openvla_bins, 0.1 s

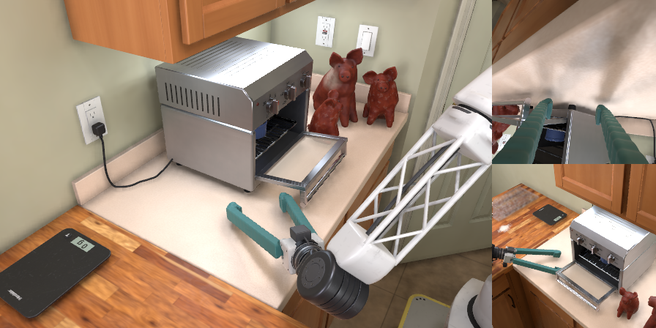R 37 114 1065, -26 -22 94, -96 16 -23, 116. Camera 1641, 0 -83 -56

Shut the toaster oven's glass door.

129 122 135 128 128 128 155
